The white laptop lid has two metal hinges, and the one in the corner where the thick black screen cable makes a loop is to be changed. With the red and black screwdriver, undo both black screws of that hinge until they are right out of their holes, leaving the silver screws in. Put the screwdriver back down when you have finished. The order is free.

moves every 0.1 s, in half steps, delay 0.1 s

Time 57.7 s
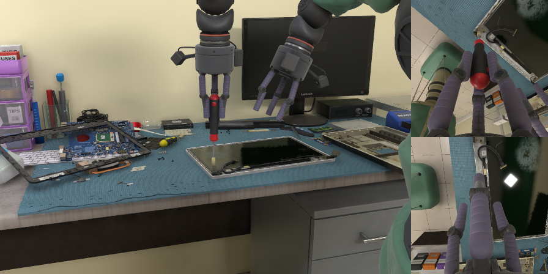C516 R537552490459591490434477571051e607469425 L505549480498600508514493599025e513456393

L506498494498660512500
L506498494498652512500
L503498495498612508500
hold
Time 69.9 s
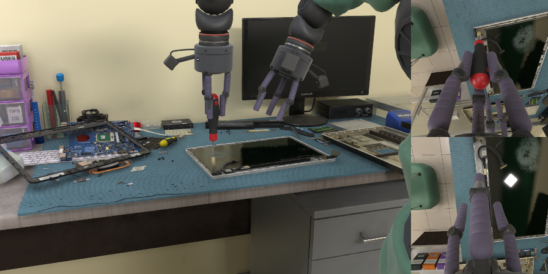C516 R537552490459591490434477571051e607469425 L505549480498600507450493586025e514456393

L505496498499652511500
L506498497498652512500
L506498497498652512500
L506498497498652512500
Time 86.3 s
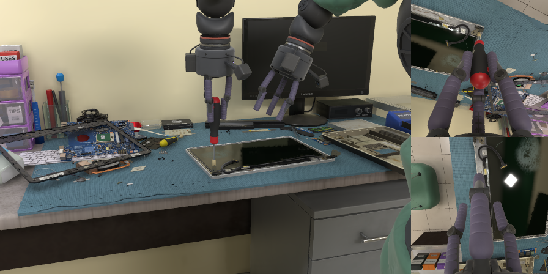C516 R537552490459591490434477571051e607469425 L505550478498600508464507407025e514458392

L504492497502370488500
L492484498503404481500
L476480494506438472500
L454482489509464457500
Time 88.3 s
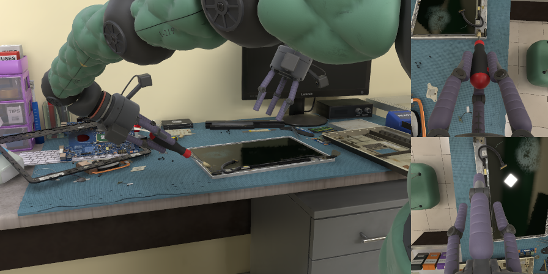C516 R537552490459591490434477571051e607469425 L477564472576557532557467425025e482500386

L513484498545536531500
L517476498571562550500
L520472497586580560500
L522470498593594568500
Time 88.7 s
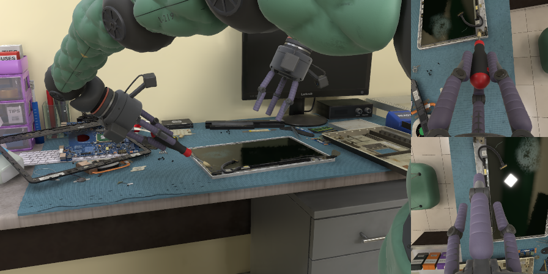C516 R537552490459591490434477571051e607469425 L478563472573561532547490412025e483494386

L523470499593602571500
L525470500591608572500
L524470502589612571500
L525472504583616570500
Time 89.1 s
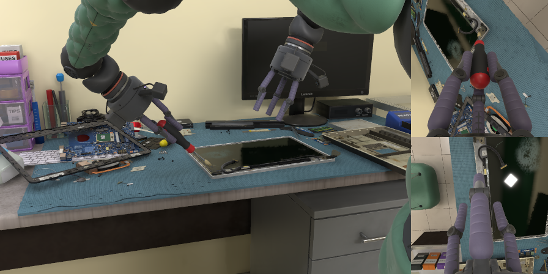C516 R537552490459591490434477571051e607469425 L482559472564571529490545411025e486483385

L525472504579620568500
L526472507573624567500
L527472508569626565500
L529474509563630564500
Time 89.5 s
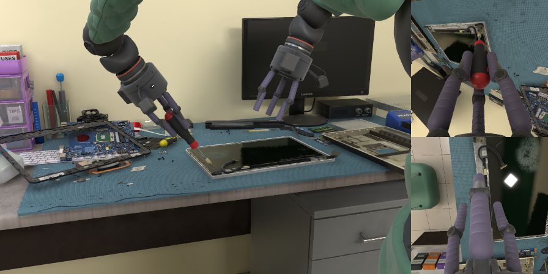C516 R537552490459591490434477571051e607469425 L485555473552581525426558465025e491474384

L533476511559634564500
L533476511553636563500
L535478512547638560500
L537480511542642557500
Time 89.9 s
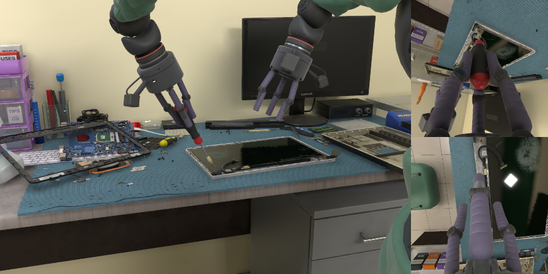C516 R537552490459591490434477571051e607469425 L490552475538590521414527543025e498467385

L539480512537644554500
L539482512530646553500
L539486512525648550500
L540488510519650549500
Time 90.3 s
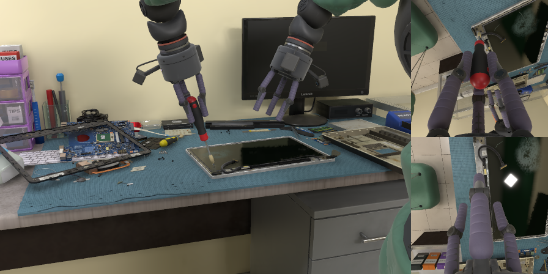C516 R537552490459591490434477571051e607469425 L495549477524596516469492595025e504462387

L540492510514650546500
L541492508508652543500
L539496508503648540500
L533496506500632534500
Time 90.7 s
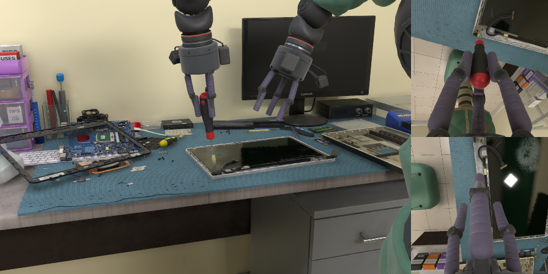C516 R537552490459591490434477571051e607469425 L501548479509599511552486584025e511460390

L528498504497608526500
L518498501498570517500
hold
hold
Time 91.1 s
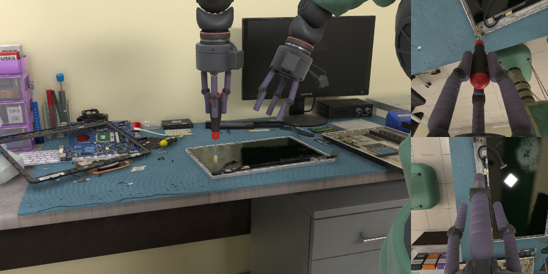C516 R537552490459591490434477571051e607469425 L506548481499600508593498536025e516460392

L501496498500504500500
hold
hold
hold
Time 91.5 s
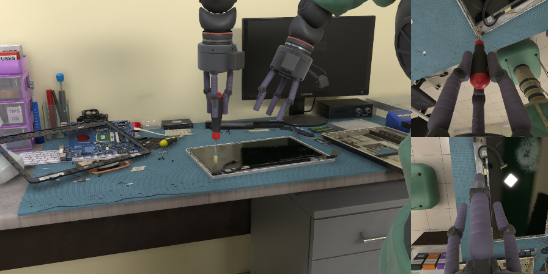C516 R537552490459591490434477571051e607469425 L506548481498600508595499530025e516459393

L500500496500502500500
L499502493500504500500
L499504493
L500502496
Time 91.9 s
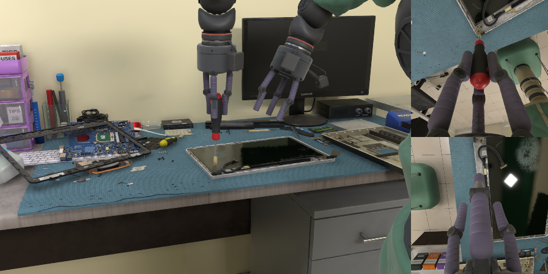C516 R537552490459591490434477571051e607469425 L506549480498600508596499529025e516460392

hold
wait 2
L500496500
L500498500
L500500500
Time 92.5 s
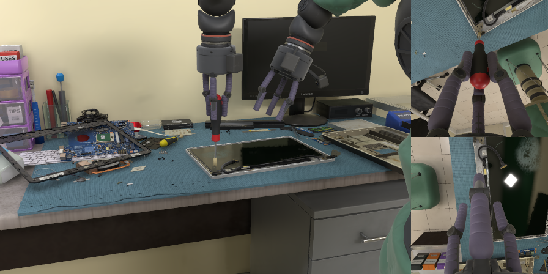C516 R537552490459591490434477571051e607469425 L506549480498600508596499529025e516460392

L501504498
hold
hold
hold
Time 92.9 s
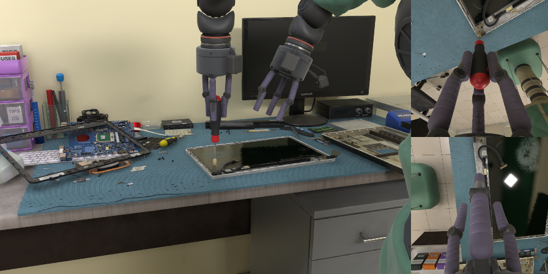C516 R537552490459591490434477571051e607469425 L506550480498600508596499529025e515460393

L502504496
L501510498500492500500
L501512498501454498500e505524507
L498512499501408494500
L496512498502374492500
